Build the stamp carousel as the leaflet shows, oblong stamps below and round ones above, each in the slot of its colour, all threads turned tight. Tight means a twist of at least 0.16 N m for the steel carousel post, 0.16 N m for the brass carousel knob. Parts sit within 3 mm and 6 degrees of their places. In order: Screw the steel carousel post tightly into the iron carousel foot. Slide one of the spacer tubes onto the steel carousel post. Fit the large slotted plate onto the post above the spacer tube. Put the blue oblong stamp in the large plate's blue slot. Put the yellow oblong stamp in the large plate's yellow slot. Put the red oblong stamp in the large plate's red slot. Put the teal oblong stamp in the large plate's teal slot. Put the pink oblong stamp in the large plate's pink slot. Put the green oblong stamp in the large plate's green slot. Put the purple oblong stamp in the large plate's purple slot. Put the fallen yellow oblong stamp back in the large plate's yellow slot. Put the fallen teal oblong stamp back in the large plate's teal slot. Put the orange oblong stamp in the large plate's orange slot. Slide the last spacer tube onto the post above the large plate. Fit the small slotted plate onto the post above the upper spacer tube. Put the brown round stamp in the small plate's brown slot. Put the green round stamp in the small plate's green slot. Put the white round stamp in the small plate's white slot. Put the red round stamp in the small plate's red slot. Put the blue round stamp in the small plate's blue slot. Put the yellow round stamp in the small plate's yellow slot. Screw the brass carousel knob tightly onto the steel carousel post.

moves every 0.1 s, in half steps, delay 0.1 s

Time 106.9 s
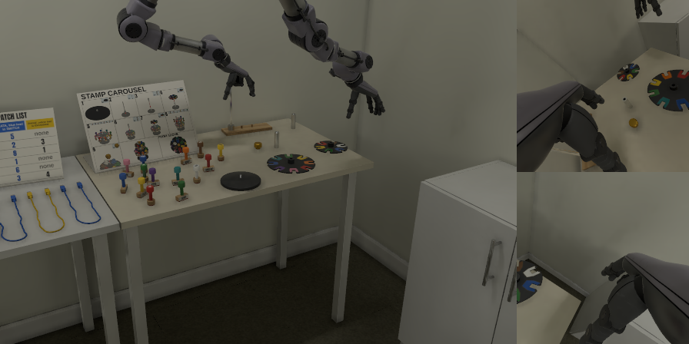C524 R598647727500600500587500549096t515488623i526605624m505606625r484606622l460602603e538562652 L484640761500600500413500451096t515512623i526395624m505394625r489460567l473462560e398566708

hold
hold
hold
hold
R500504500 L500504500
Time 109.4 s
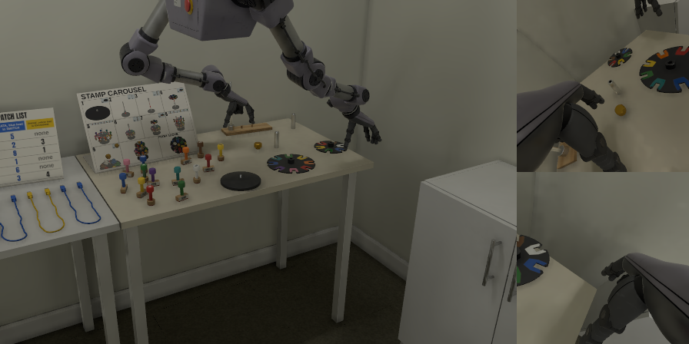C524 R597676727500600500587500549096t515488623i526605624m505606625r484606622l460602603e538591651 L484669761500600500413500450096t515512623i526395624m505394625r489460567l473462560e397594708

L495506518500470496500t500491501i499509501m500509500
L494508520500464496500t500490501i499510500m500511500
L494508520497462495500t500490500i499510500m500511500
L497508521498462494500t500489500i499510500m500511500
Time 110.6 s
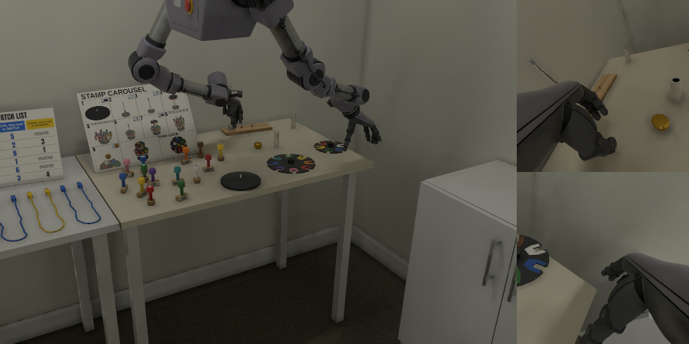C524 R597676727500600500587500549096t515488623i526605624m505606625r484606622l460602603e537591651 L480674774512599500476502403041t516480624i523424625m505424625r489460565l473463559e405600704

L494510520500462496500t501480496i499509498m500508498r500499498l500499498
L494508520497462495500t499500500i500501500m500500501r500500501l500500499
L495508522497460495500m500499501l500500501
L495508522500460496500t499511502i500495501l500500501
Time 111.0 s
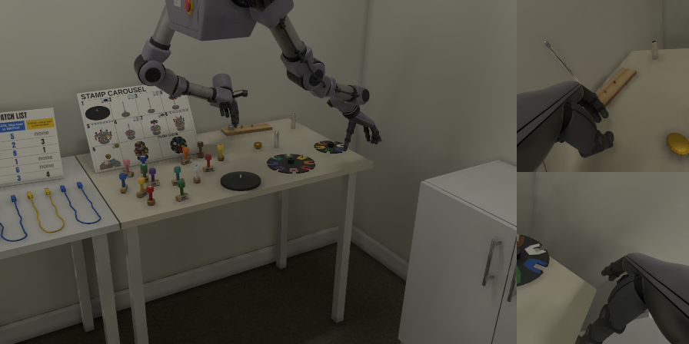C524 R597676727500600500587500549096t515488623i526605624m505606625r484606622l460602603e537591651 L479675778516599502505501400029t515473623i523429625m505428625r489460565l473462558e410603705

L496508519500462496500l500500501
L496508519502462496500
L496508519502462496500
L496508519503462498500
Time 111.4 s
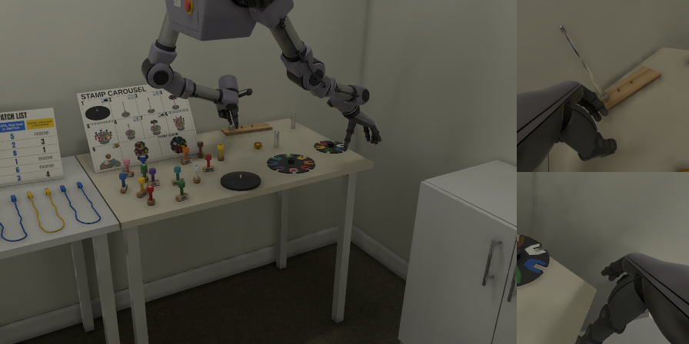C524 R597676727500600500587500549096t515488623i526605624m505606625r484606622l460602603e537591651 L478677783518598507533501406040t515481624i523425625m505426626r489460566l473462560e416605706

L496508519505462497500
L496508519505462497500
L496508519505462497500
L494508520505462497500
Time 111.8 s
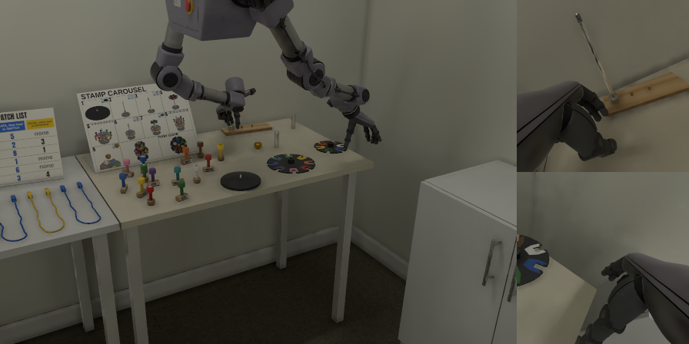C524 R597676727500600500587500549096t515488623i526605624m505606625r484606622l460602603e537591651 L477679787517597515558502419040t515481624i523425625m505426626r489460566l473463560e423608708

L496508519505462497500
L496508519503462498500
L497508518503462498500
L497508521505462497500
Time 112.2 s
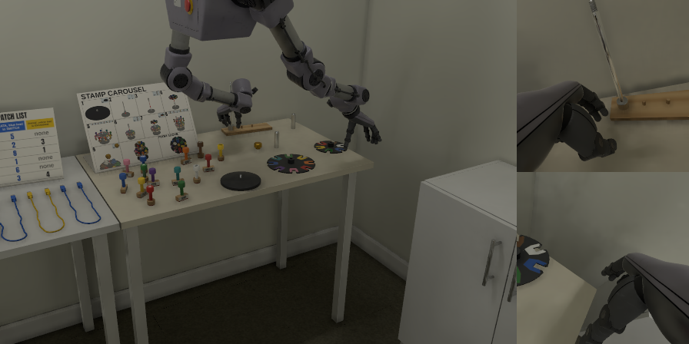C524 R597676727500600500587500549096t515488623i526605624m505606625r484606622l460602603e537591651 L476681792514596523579503439040t515481624i523425625m505426626r489460566l473463560e431610712

L496508519505462497500
L496508519503462498500
L497508521503460498500
L497506521505460497500
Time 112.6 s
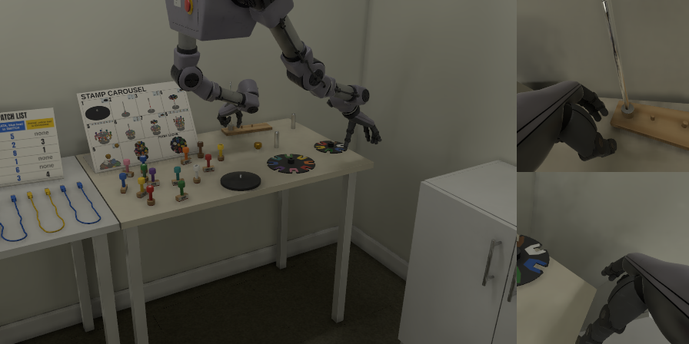C524 R597676727500600500587500549096t515488623i526605624m505606625r484606622l460602603e537591651 L475682796509595530593502464040t515481624i523425625m505426626r489460566l473463560e440610717

L497506521505462497500
L496508519503464498500
L498506515503470498500
L499504513503476498500
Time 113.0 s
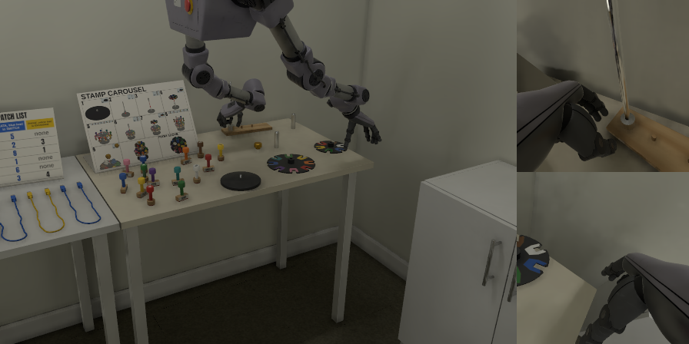C524 R597676727500600500587500549096t515488623i526605624m505606625r484606622l460602603e537591651 L474684801502594535600501490040t515481624i523425625m505426626r489460566l473463560e449609724

L499504506502486499500
hold
hold
hold
L499508517
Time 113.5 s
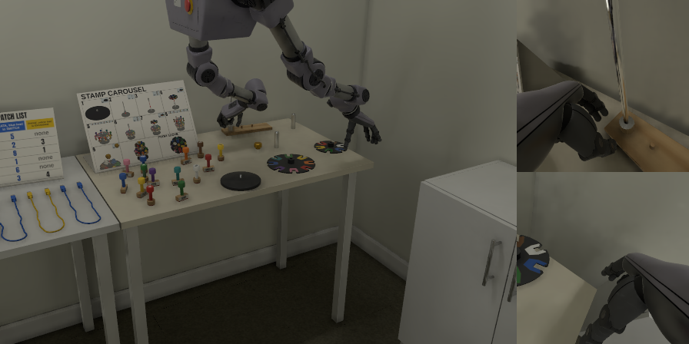C524 R597676727500600500587500549096t515488623i526605624m505606625r484606622l460602603e537591651 L474684802500593536600500499040t515481624i523425625m505426626r489460566l473463560e453609727

L498518530
L499518536
L498518534499500498500
L499514529
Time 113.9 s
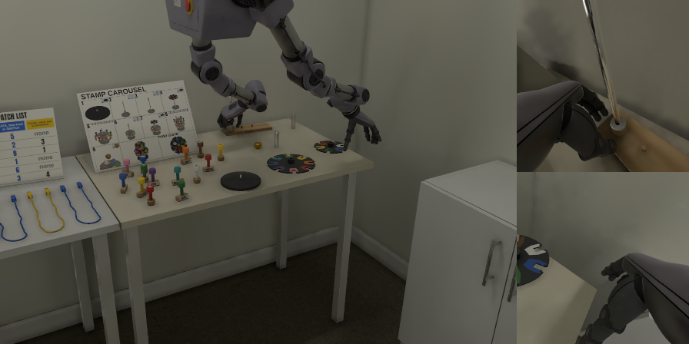C524 R597676727500600500587500549096t515488623i526605624m505606625r484606622l460602603e537591651 L474687807500593536600500499040t515481624i523425625m505426626r489460566l473463560e457607731

L499510524
L501506513
L500502504
hold
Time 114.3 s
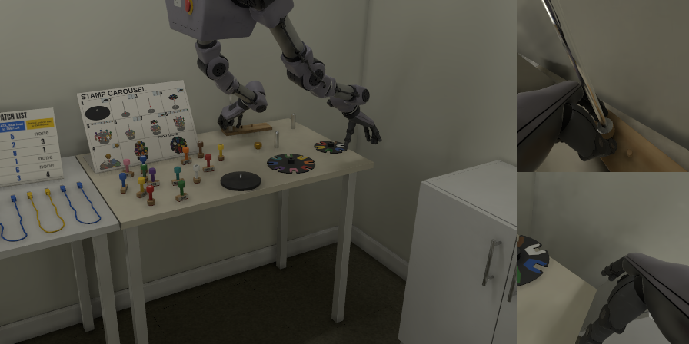C524 R597676727500600500587500549096t515488623i526605624m505606625r484606622l460602603e537591651 L474690812501593536600500499040t515481624i523425625m505426626r489460566l473463560e462605736

Lt500497500i500502500m500502500
Lt500494500i500505500m500506500
hold
Lt500495500i500505500m500506500
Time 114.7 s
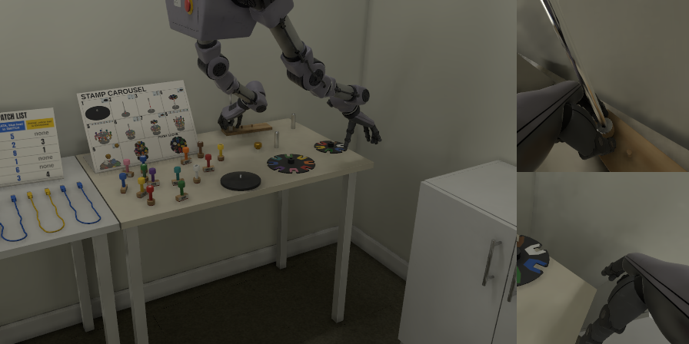C524 R597676727500600500587500549096t515488623i526605624m505606625r484606622l460602603e537591651 L474690812501593536600500499033t515477624i523428625m505430626r489460566l473463560e462605736

Lt500496500i500505500m500506500
Lt500496500i500505500m500506500
Lt500496500i500505500m500503500
Lt500501500i500505500m500500499
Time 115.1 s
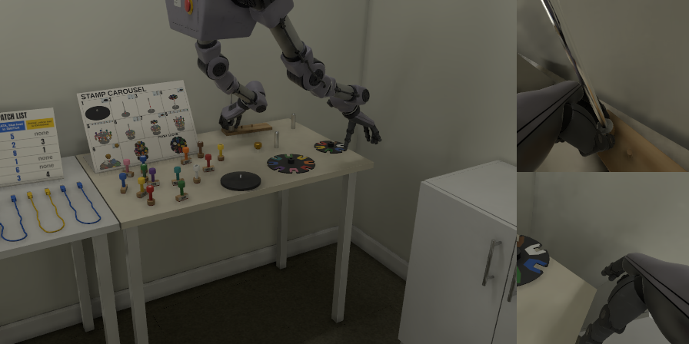C524 R597676727500600500587500549096t515488623i526605624m505606625r484606622l460602603e537591651 L474690812501593536600500499024t515473625i522434625m505435626r489460566l473463560e462605736

Lt500498500i500501500m500503499
Lt502483495i499507497m500510496r500500498l500500499
Lt503469489i499513495m500516494r500500497l500500497
Lt503470488i499513495
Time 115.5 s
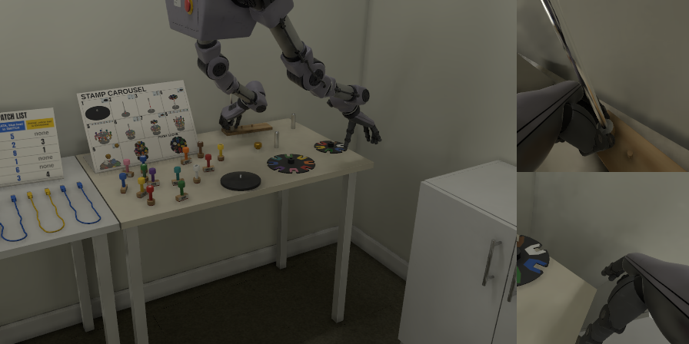C524 R597676727500600500587500549096t515488623i526605624m505606625r484606622l460602603e537591651 L474690812501593536600500499021t515472625i522436625m505437625r489460565l473462559e462605736

Lt503471489i499514496m500515494r500500497
Lt503471489i499514495m500516493r500500497l500500498
Li499515495l500500498
Lt503470488i499516494m500517492r500500497l500500498
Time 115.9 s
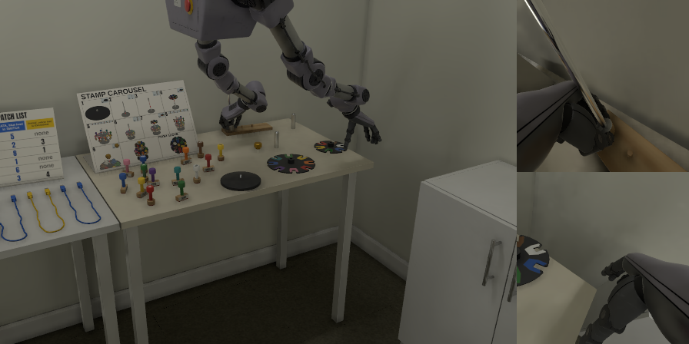C524 R597676727500600500587500549096t515488623i526605624m505606625r484606622l460602603e538591651 L474690812501593536600500499019t515470624i522436625m505436626r489460561l473462556e462605736

Ll500500498
L500498500t504468487m500518492r500499497l500499498
L500490500t504468486i499517494l500499498
L500478500t504467485m500518491r500499498l500499498
L498470501t505465484i499518493m500519490r500499498l500499498
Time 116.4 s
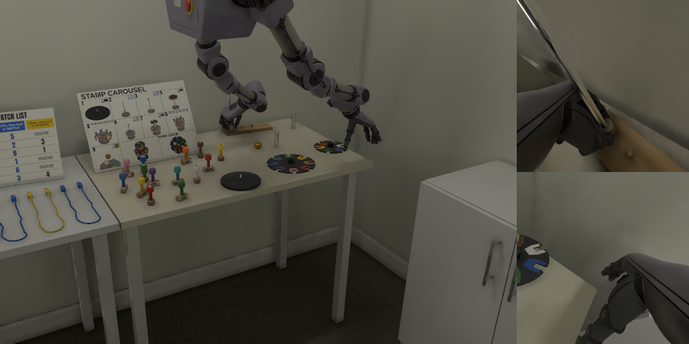C524 R597676727500600500587500549096t515488623i526605624m505606625r484606622l460602603e537591651 L474689812501593536600500499019t515470624i522436625m505437626r488459558l473462553e461605735

L501468497500504500500m500520490
L508472479500512500500t505463483i498520493m500521490r500499499l500499499
L517482456500524500500r500498499l500499499
L521492439501532502500
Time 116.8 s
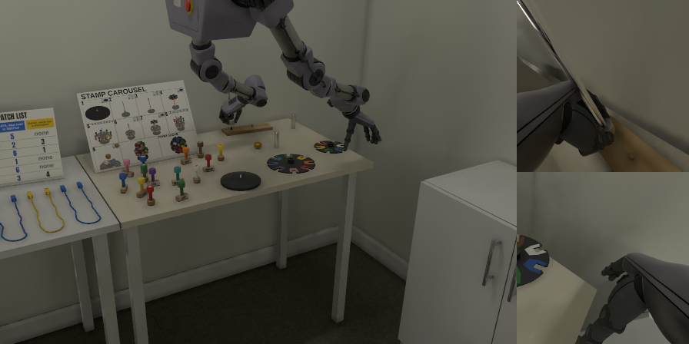C524 R597676727500600500587500549096t515488623i526605624m505606625r484606622l460602603e538591651 L474683810502593536600499495018t515470624i522436625m505437626r488458556l472461551e454607732

L522496434501536502500
L523498433500536500500
L524498430500536500500
L524498430500538500500
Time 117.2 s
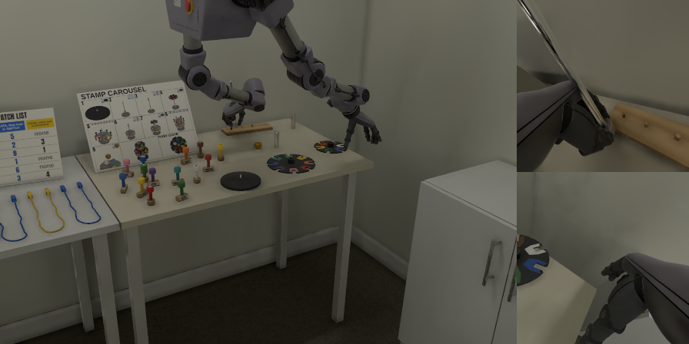C524 R597676727500600500587500549096t515488623i526605624m505606625r484606622l460602603e538591651 L479681797510593534596500471018t515470624i522436625m505437626r488457555l472460551e445611718

L525498432500538500500
L523498433501536497500
L525498434501536497500
L523500433500538500500
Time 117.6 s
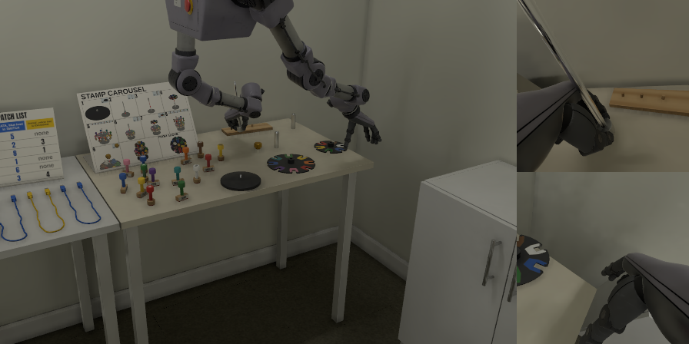C524 R597676727500600500587500549096t515488623i526605624m505606625r484606622l460602603e538591651 L485681782519593530584500446018t515470624i522436625m505437626r488457555l472460551e438611703

L523498436500536500500
L518498446500530500500
L513498461500522500500
L509498480
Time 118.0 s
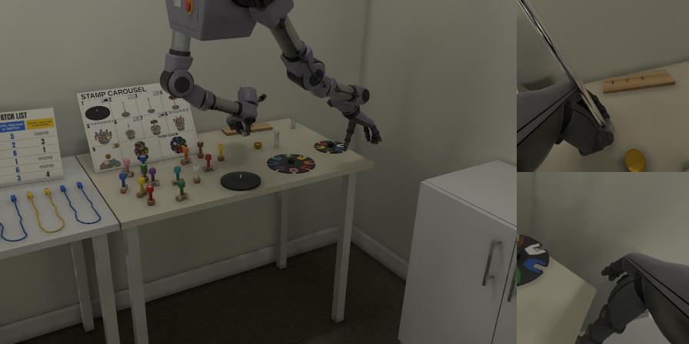C524 R597676727500600500587500549096t515488623i526605624m505606625r484606622l460602603e538591651 L490681768526593524567500426018t515470624i522436625m505437626r488457555l472460551e434610690

hold
L500500500
hold
hold
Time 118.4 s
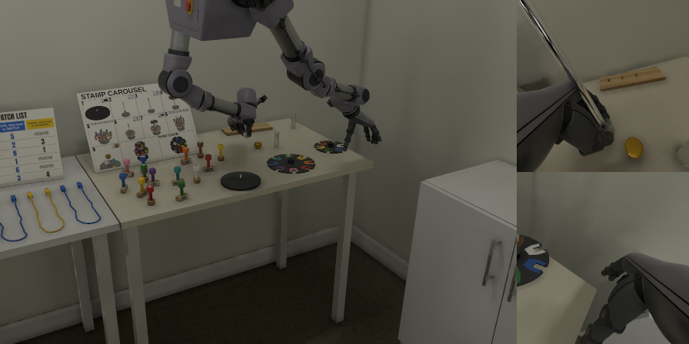C524 R597676727500600500587500549096t515488623i526605624m505606625r484606622l460602603e538591651 L491681765527593523564500423018t515470624i522436625m505437626r488457555l472460551e434609688

hold
L500500500500502500500 B498498500
B494491500
L499500498500500500500 B489482500
B483472500
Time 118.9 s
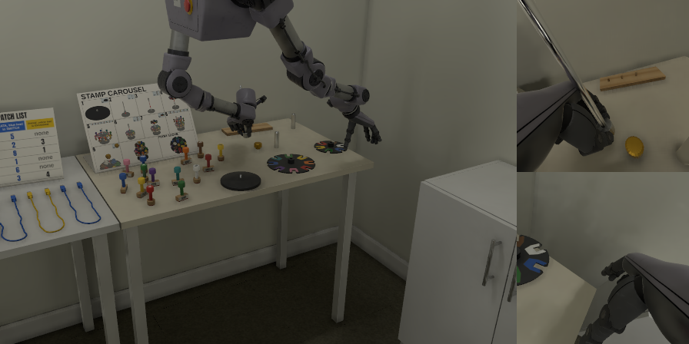C524 R597676726500600500587500549096t515488623i526605624m505606625r484606622l460602603e537591650 L491681764528593523563500422018t515470624i522436625m505437626r488457555l472460551e433609686

B477463500
B473457500
B469450500
B466446500
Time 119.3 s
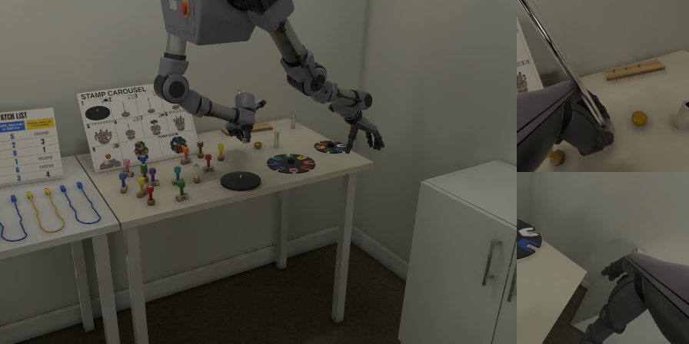C524 R596676709500600500587500549096t515488623i526605624m505606625r484606622l460602603e537591633 L490681747528593523563500423018t515470624i522436625m505437626r488457555l472460551e432609669

B464443500
B464442500
B466444500
B467447500
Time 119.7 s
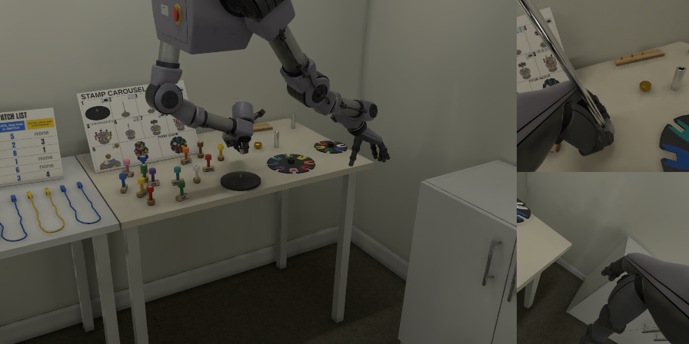C524 R595676683500600500587500549096t515488623i526605624m505606625r484606622l460602603e535591604 L489681722528593523563500423018t515470624i522436625m505437626r488457555l472460551e431609641

B469452500
B473457500
B477463500
B482471500
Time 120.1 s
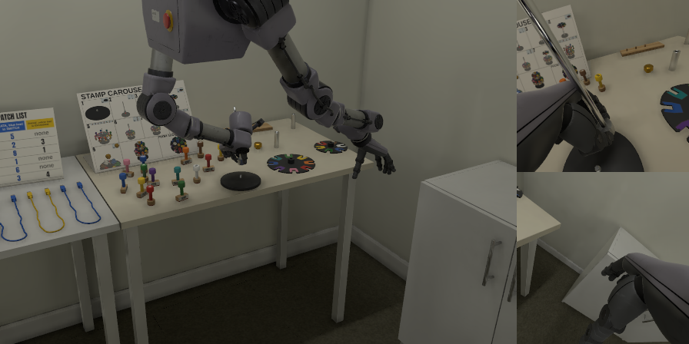C524 R594676657500600500587500549096t515488623i526605624m505606625r484606622l460602603e534591580 L488681696528593523563500423018t515470624i522436625m505437626r488457555l472460551e430609616

B488481500
B495492500
hold
hold
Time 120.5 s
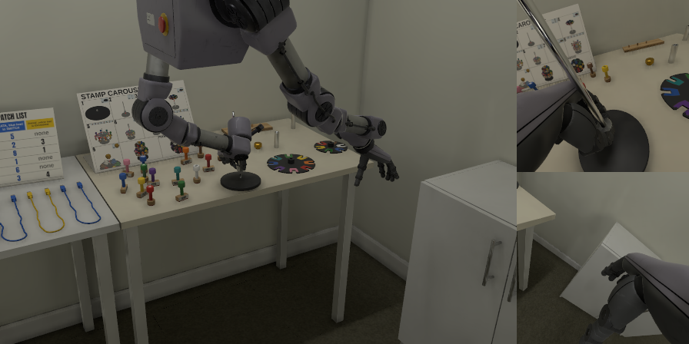C524 R593676644500600500587500549096t515488623i526605624m505606625r484606622l460602603e534591569 L487681682528593523563500423018t515470624i522436625m505437626r488457555l472460551e429609605

hold
hold
hold
hold
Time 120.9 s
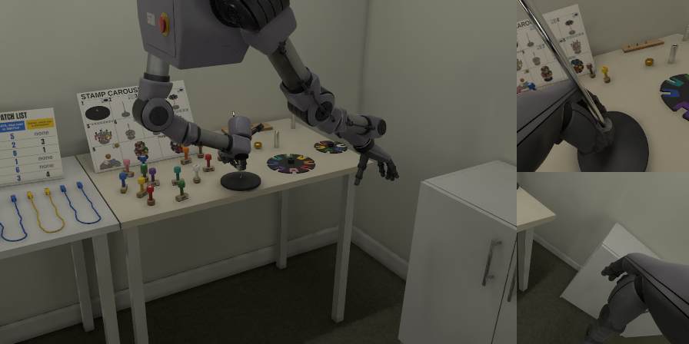C524 R593676645500600500587500549096t515488623i526605624m505606625r484606622l460602603e534591569 L487681683528593523563500423018t515470624i522436625m505437626r488457555l472460551e429609606

L502508499497500507500t505464483i498520491m500521489
L503516498494500513500
L504516500495500510500
L502512499497500507500
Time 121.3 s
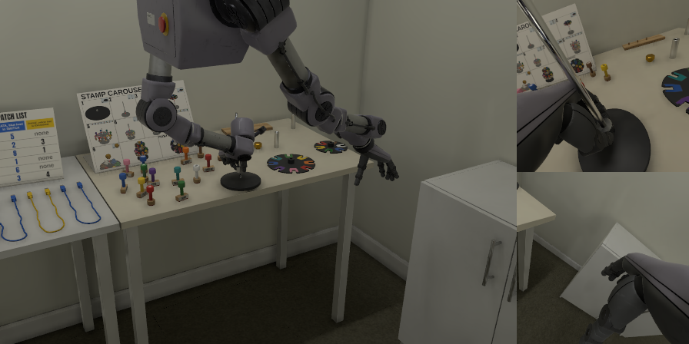C524 R593676645500600500587500549096t515488623i526605624m505606625r484606622l460602603e534591569 L487683683523595521563502423018t515470624i522437625m505437626r488457555l472460551e432610607

L499512498498500504500
L500512500
L501512502
L500510500
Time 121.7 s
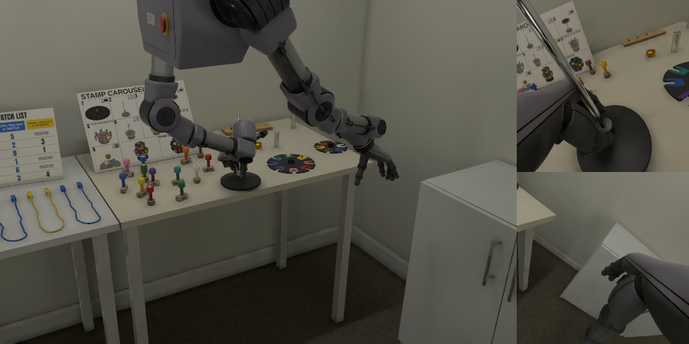C524 R593676645500600500587500549096t515488623i526605624m505606625r484606622l460602603e534591569 L487686683520596519563502423018t515470624i522437625m505437625r488457555l472460551e434610608

L500506500
hold
hold
L499500498500522500500t504469488i499516495m500516493
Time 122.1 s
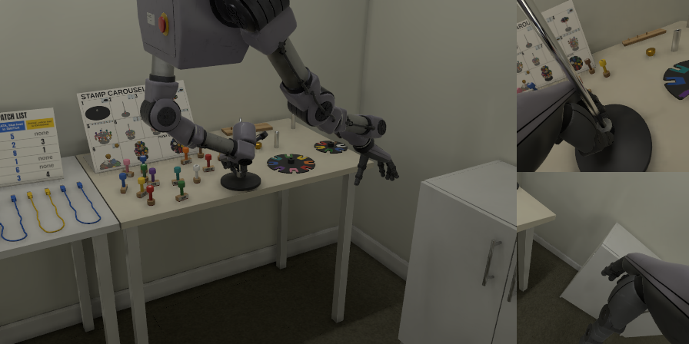C524 R593676645500600500587500549096t515488623i526605624m505606625r484606622l460602603e534591569 L487687683520596519563502423018t515470624i522437624m505437625r488457555l472460551e434610608

L500500500500548500500t503475491i499513496m500513494
L498500501499578498500t503480493i499511497m500512495
L498500504499598498500t502483495i499510497m500510496
L498500504500600500500t502485496i499509498
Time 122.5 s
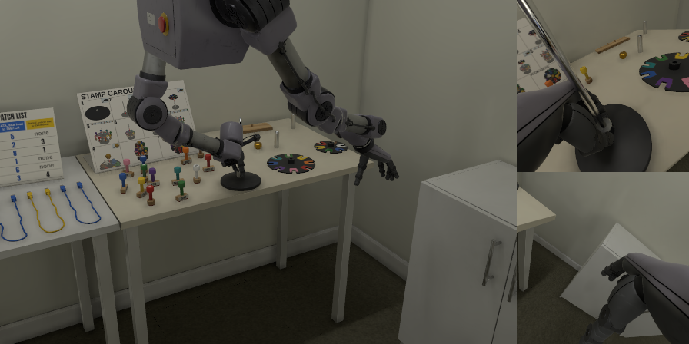C524 R593676645500600500587500549096t515488623i526605624m505606625r484606622l460602603e534591569 L487687683526596509526502404019t515470624i522436625m505436625r488457555l472460551e425609608

L499500503500594500500t501486496i499508498m500509497
L501500502499584498500t501487496i500507498m500508497
L499500503499570498500t501487497
L498500501500560500500t501488497
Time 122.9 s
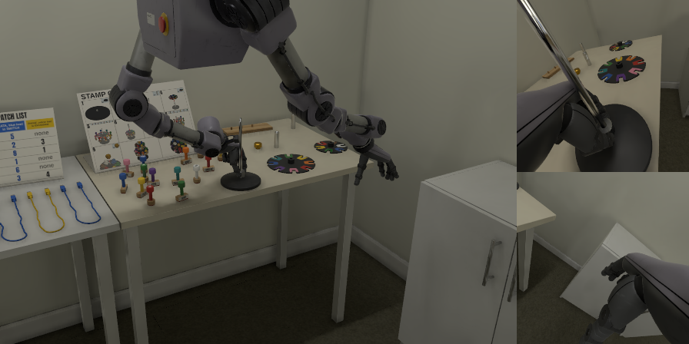C524 R593676645500600500587500549096t515488623i526605624m505606625r484606622l460602603e534591569 L487687683526596492463502407020t515471624i522436625m505436625r488457555l472460551e411605617

L500500500500556500500t500488497i500506498m500507498
L500500500498554501500
L500500500498554501500t500489497
L501500502498556501500
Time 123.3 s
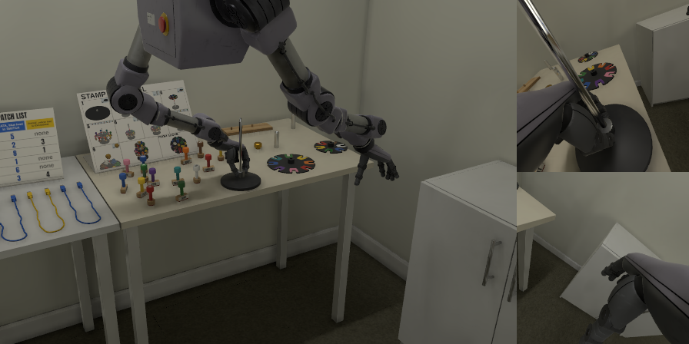C524 R594676645500600500587500549096t515488623i526605624m505606625r484606622l460602603e534591569 L487687683522596483433502426020t516471624i522436625m505436626r488457555l472460551e406602627

L500500500498556501500
L500500500498566501500
L501500502498584501500
L503500501498598501500
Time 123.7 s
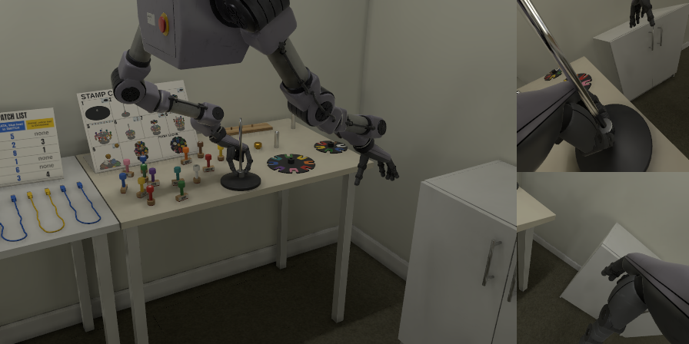C524 R594676645500600500587500549096t515488623i526605624m505606625r484606622l460602603e534591569 L487687683510596475405502469020t515471624i522436625m505436626r488457555l472460551e406599642

L503498501498608501500
L504498500498608501500
L504498500498612501500
L503498498499612503500
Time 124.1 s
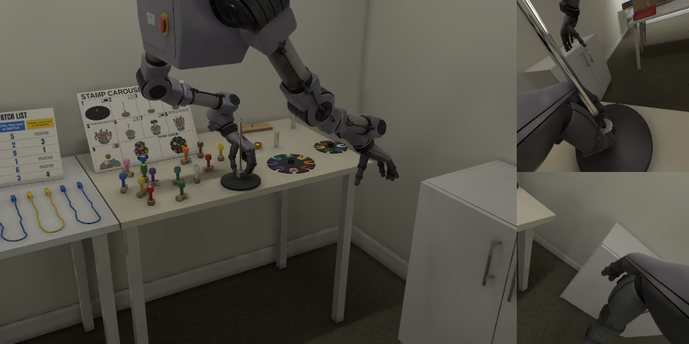C524 R594676645500600500587500549096t515488623i526605624m505606625r484606622l460602603e534591569 L487687683493596474406502535020t515472624i522436625m505437626r488457555l472460551e422601656

L503498498499612503500
L503498498498604504500
L502496499499582506500
L502498499500556504500t499493498i500503499m500504498
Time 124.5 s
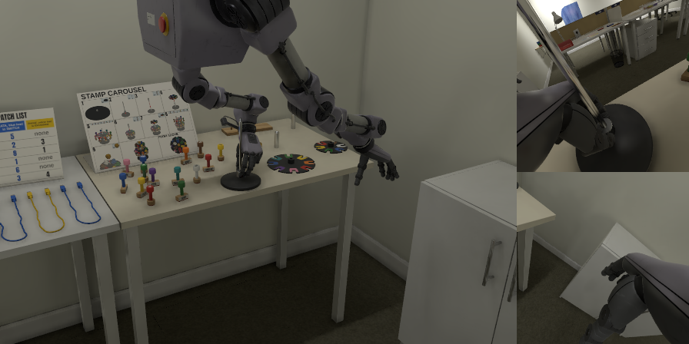C524 R594676645500600500587500549096t515488623i526605624m505606625r484606622l460602603e534591569 L488687683476596488466503594020t516472624i522436625m505437626r488457555l472460551e450603658

L500498500502528503500t500499500i500501500m500501500
Lt500501500i500499500m500499500
L500498500501502502500
Lt500501500i500499500m500499500
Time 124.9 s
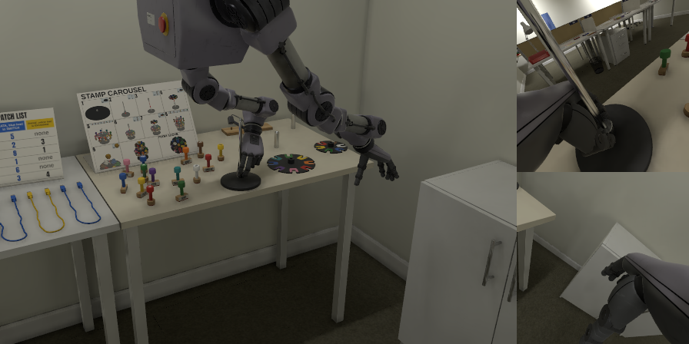C524 R593676645500600500587500549096t515488623i526605624m505606625r484606622l460602603e534591569 L488687683473596494484502599023t516473625i522435625m505435626r488457555l472460551e457603656

Li500499500m500499500
Lt500504500i500496500m500496500
Lt500505499i501494500m500493499r500502504l500501504
Lt500503499i500496500m500495499r500503506l501502505
Lt500501500r500502507l501502507
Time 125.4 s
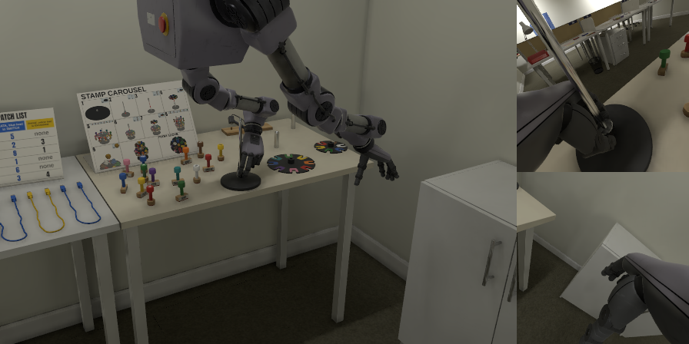C524 R593676645500600500587500549096t515488623i526605624m505606625r484606622l460602603e534591569 L488687683473596494484502599030t516477625i522431625m505431626r488457556l472460551e458603656

L498500501500490500500r500501506
L499500503500470500500r500501505l500500504
L498502504499444503500l500500502
L496502505499416503500
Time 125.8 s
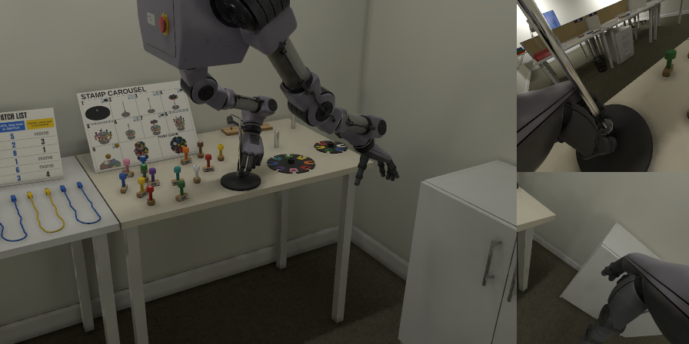C524 R594676645500600500587500549096t515488623i526605624m505606625r484606622l460602603e534591569 L488687683473596492479502598034t515478624i523429625m505429625r489459563l473462558e455603657

L495500503500396500500
L492498503500388500500
L494500502497388499500
L497500499496388498500
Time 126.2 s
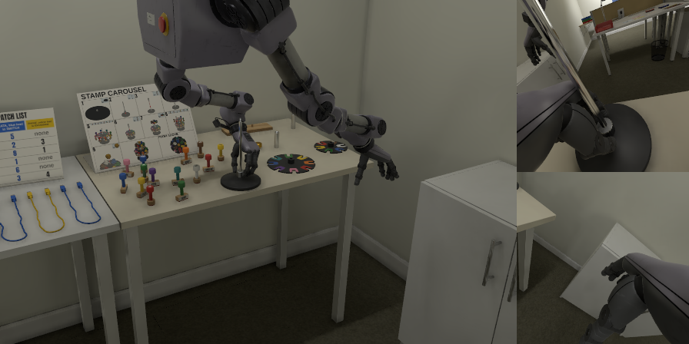C524 R593676645500600500587500549096t515488623i526605624m505606625r484606622l460602603e534591569 L487687683483596476418500558034t515478625i523429625m505429625r489460566l473462559e432602658

L494500499499390498500
L493500497499392498500
L495500496499400498500
L498500497501416497500
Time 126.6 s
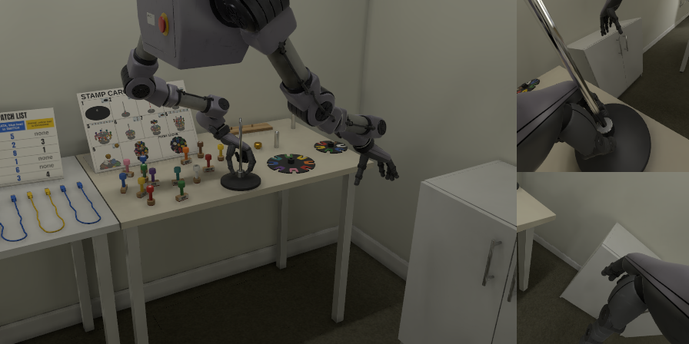C524 R593676645500600500587500549096t515488623i526605624m505606625r484606622l460602603e534591569 L487687683505595470402500483034t515478625i523429625m505429625r489460566l473462559e410599649

L499500498501432497500
L499500498501442497500
L499500498502444499500
L500500496502444499500
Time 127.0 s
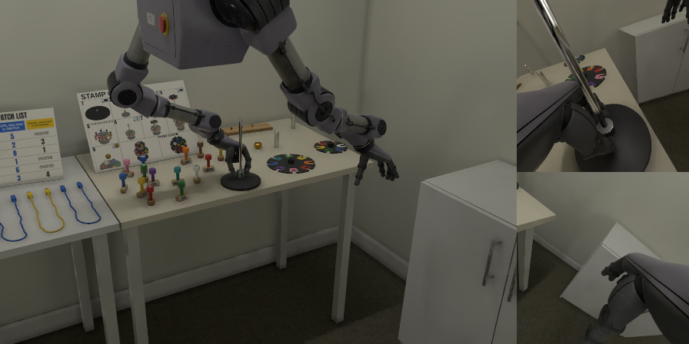C524 R594676645500600500587500549096t515488623i526605624m505606625r484606622l460602603e534591569 L487687683521595476424500434034t515478625i523429625m505429625r489460566l473462559e405601634

L500500496502444499500
L500500496500444500500
L501502494500442500500
L502502496501434497500
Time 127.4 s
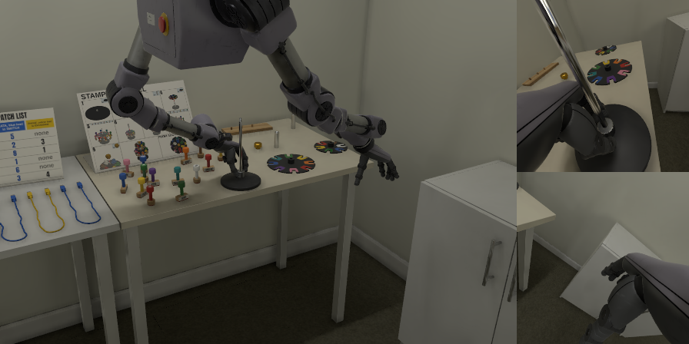C524 R593676645500600500587500549096t515488623i526605624m505606625r484606622l460602603e534591569 L487687683529595486457500410034t515478625i523429625m505429625r489460566l473462559e408603621

L502500496501426497500
L502500496501414497500
L504500495501402497500
L504500495501394497500
